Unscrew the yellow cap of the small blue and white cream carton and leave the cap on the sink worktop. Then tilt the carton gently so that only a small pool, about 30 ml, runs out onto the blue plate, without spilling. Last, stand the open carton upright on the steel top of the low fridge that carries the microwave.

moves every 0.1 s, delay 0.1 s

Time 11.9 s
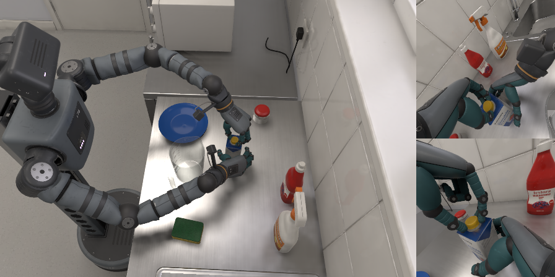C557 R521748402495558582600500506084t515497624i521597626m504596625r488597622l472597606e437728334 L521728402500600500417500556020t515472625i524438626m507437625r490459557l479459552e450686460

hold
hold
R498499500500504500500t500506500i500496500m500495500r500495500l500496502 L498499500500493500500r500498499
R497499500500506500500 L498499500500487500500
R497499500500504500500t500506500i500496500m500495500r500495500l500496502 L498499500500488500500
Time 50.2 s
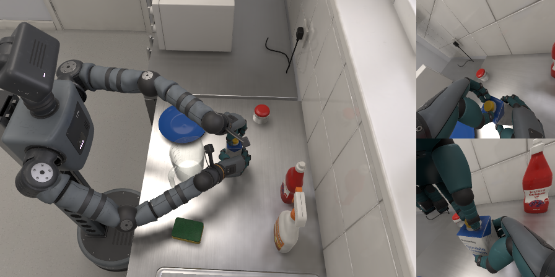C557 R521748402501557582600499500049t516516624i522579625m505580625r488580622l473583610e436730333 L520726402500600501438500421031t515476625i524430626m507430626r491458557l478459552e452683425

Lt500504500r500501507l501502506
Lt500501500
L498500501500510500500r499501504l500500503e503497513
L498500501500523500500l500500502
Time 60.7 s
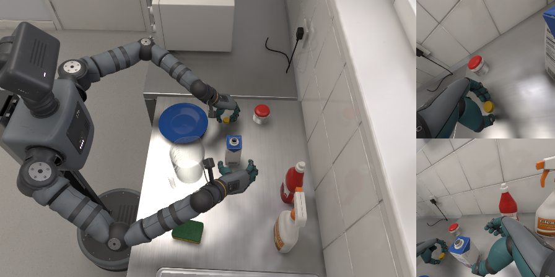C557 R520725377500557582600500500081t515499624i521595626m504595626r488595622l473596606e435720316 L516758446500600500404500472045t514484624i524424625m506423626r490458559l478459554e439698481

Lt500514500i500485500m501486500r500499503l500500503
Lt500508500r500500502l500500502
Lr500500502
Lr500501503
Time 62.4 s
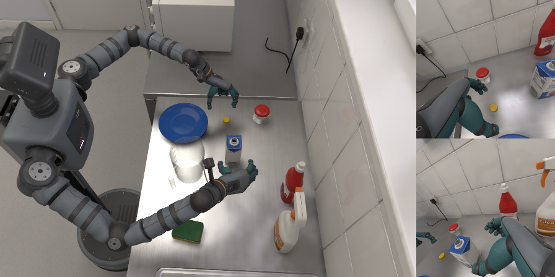C557 R520725377500557582600500500081t515499624i521595626m504595626r488595622l473596606e435720316 L510737448503592460401496484078t515500624i524406625m507406626r490460566l478461560e423694496

L499491491483505498500
L505493483483505498500
L510495475482505498500
L514497468483505498500
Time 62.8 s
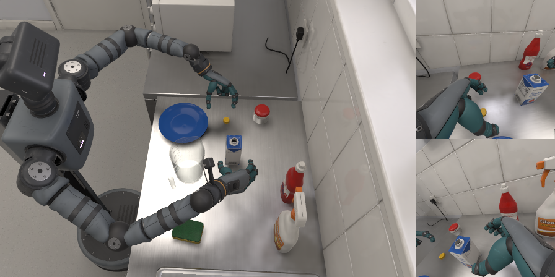C557 R520725377500557582600500500081t515499624i521595626m504595626r488595622l473596606e435720316 L511733442502578437400497493078t515500624i524406625m507406626r490460566l478461560e424698495

L517498463483504498500
L517499465485504498500
L513500473489503498500e518512480
L507499483493501499500
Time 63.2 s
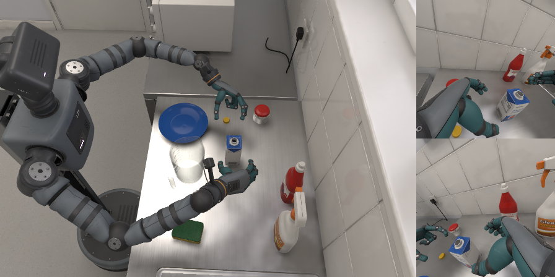C557 R520725377500557582600500500081t515499624i521595626m504595626r488595622l473596606e435720316 L519732427499561421400499501078t515500624i524406625m507406626r490460566l478461560e432704487

L501499493497500499500
hold
L498499500500500500500
hold
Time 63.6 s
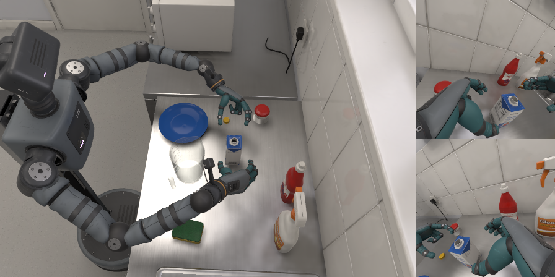C557 R520725377500557582600500500081t515499624i521595626m504595626r488595622l473596606e435720316 L520732424499557418400500501078t515500624i524406625m507406626r490460566l478461560e433705486

hold
hold
hold
L498499497
hold
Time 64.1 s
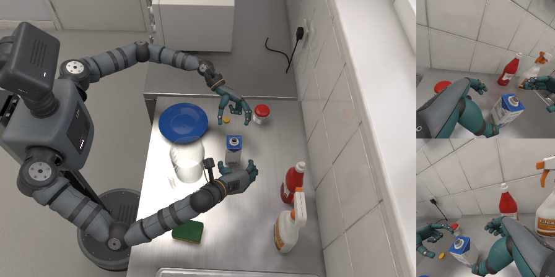C557 R520725377500557582600500500081t515499624i521595626m504595626r488595622l473596606e435720316 L520732424499557418400500501078t515500624i524406625m507406626r490460566l478461560e433705486

L499499498
hold
hold
L498506489t500499500i500501500m500501500
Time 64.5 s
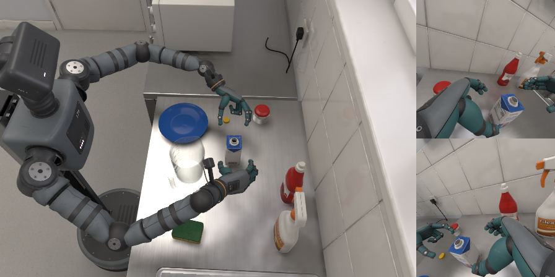C557 R520725377500557582600500500081t515499624i521595626m504595626r488595622l473596606e435720316 L521732423499557418400500501078t515500624i524406625m507406626r490460566l478461560e433705486

L497514479m500500499
L497519473t501494500i499503500m500503499r500499499l501499499
L498520473t500498500i500502500m500502500r500499500l501500500
L497521472t500498500i500501500
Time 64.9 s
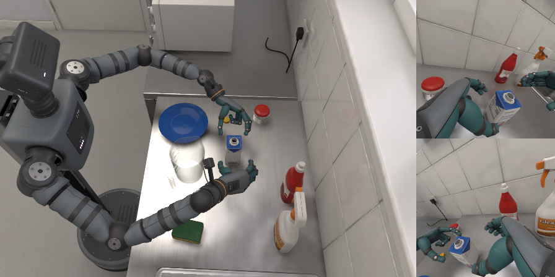C557 R520725377500557582600500500081t515499624i521595626m504595626r488595622l473596606e435720316 L520739413499557418400500501072t515496625i524409625m507409625r490460566l479461559e436708482

L497519473t500494500i500504500m500504500r500500499l500500499
L498517476t500499500i500501500m500501500r500501500l500499500
L498514480t500494500i500504500m500504500r500500499l500500499
L498508488t500503500i500499500m500499500r500500501l500500501
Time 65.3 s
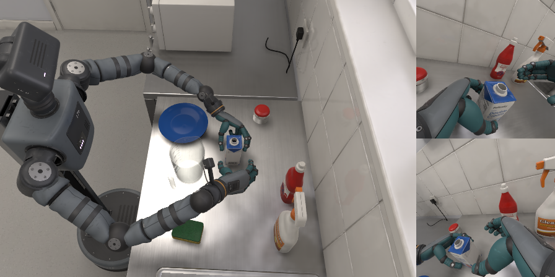C557 R520725377500557582600500500081t515499624i521595626m504595626r488595622l473596606e435720316 L520747403499557418400500501067t515493625i524411625m507411625r490460566l479461559e439712476

hold
Li500499500m500499500
hold
L498499500
hold
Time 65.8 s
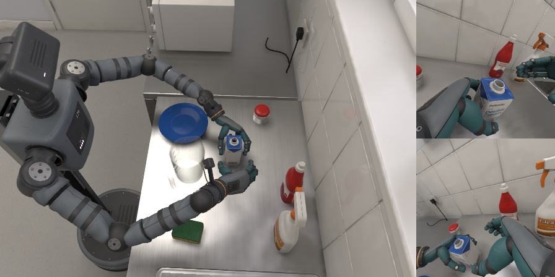C557 R520725377500557582600500500081t515499624i521595626m504595626r488595622l473596606e435720316 L520748402499557418400500501070t515496625i524411625m507411625r490460566l479461560e439712476

Lt500496500i500505500m500505500
hold
Lt500496500i500505500m500505500
Lt500496500i500505500m500505500
Lt500496500i500505500m500505500
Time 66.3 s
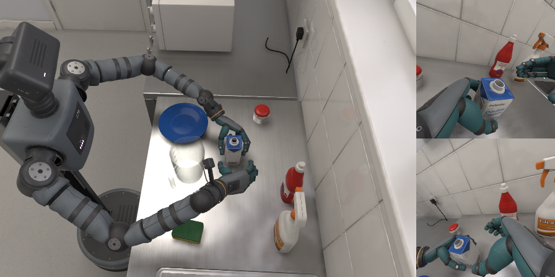C557 R520725377500557582600500500081t515499624i521595626m504595626r488595622l473596606e435720316 L520748402499557418400500501059t515491625i524417625m507417625r490460566l479461560e439712476

Lt500496500i500505500m500505500
Lt500496500i500501500m499500500
Lt500501500i500499500m500499500
Lt501486498i499507499m500507498r500500498l500500499
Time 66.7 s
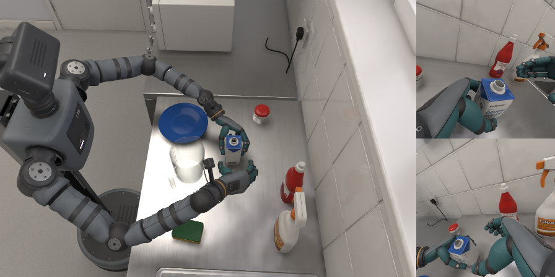C557 R520725377500557582600500500081t515499624i521595626m504595626r488595622l473596606e435720316 L520748402499557418400500501055t515489625i524419625m506419625r490460566l479461560e439712476

Lt502471495i499515498m500515497r500500497l501500497
Lt503460489i498521496m499520494
Lr500500497l501499497
Lt503460488i498522496m499521494r500500497
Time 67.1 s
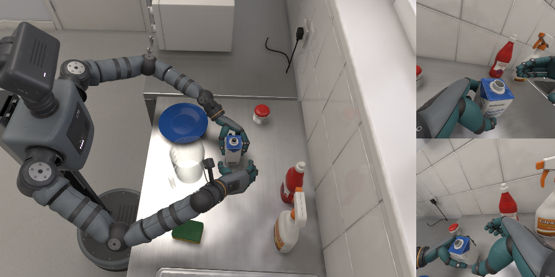C557 R520725377500557582600500500081t515499624i521595626m504595626r488595622l473596606e435720316 L520748402499557418400500501049t515485624i523422625m506421625r490460563l479460557e439712476

Lr500500497l500500498
Li499522495r500500497l500500498
hold
Lr500499497l500499498
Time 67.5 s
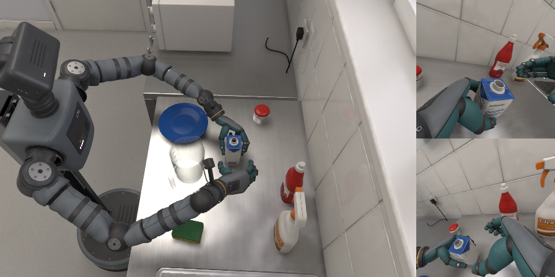C557 R520725377500557582600500500081t515499624i521595626m504595626r488595622l473596606e435720316 L520748402499557418400500501048t515486625i524422625m506422625r490460560l479460554e439712476

L497492500
L497480501e502486504
L492469509501501499500r500499498l500499498
L482468522504502499500
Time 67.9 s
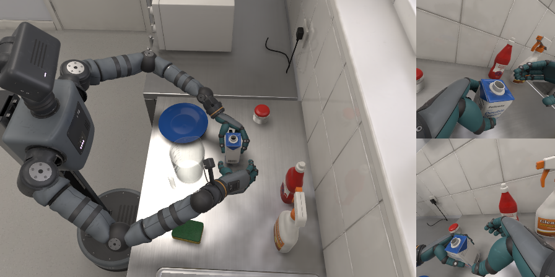C557 R521725377500557582600500500081t515499624i521595626m504595626r488595622l473596606e435720316 L519741403498558419400500502048t514486625i524423625m506422625r490459557l478459552e439707479

L473476533506503499500
L469487538506504499500t505460488r499499499
L468494540507505499500
L468497541507505500500
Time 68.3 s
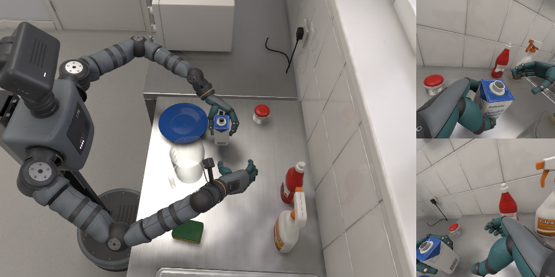C557 R520725377500557582600500500081t515499624i521595626m504595626r488595622l473596606e435720316 L507735420496566425400501507048t514486625i524423625m506422625r490458556l478458551e427701493

L468498541507505499500
L468498540507505499500
L467498540507505499500
L467497540507504499500
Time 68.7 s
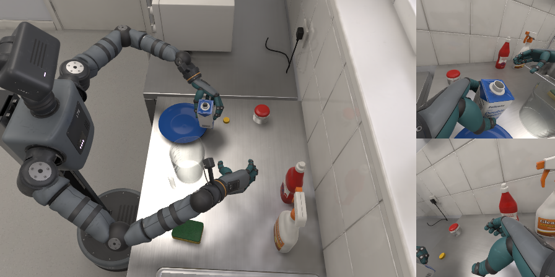C557 R520725377500557582600500500081t515499624i521595626m504595626r488595622l473596606e435720316 L493735438492573433401501513048t514486625i524423625m506422625r490458556l478458551e411698502

L468498540508504499500
L469498540509505499500
L472498535511505499500
L477499527513503498500
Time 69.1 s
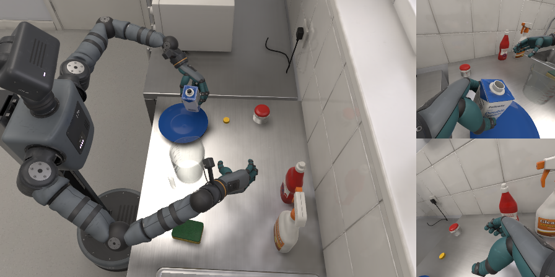C557 R520725377500557582600500500081t515499624i521595626m504595626r488595622l473596606e435720316 L479735455490582444402501519048t514486625i524423625m506422625r490458556l478458551e397692507

L485501517515502497500
L492501507515502497500t506459487r500499500
L497501501514501497500
L499502499513500497500
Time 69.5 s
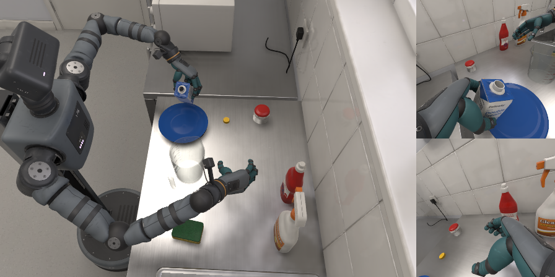C557 R520725377500557582600500500081t515499624i521595626m504595626r488595622l473596606e435720316 L475736461492593463402500521048t516486625i524423625m506422625r490457556l478458551e393690507

L499502498512500497500
L498502498511500497500
L498503497510500498500
L498503497509500498500t503460487
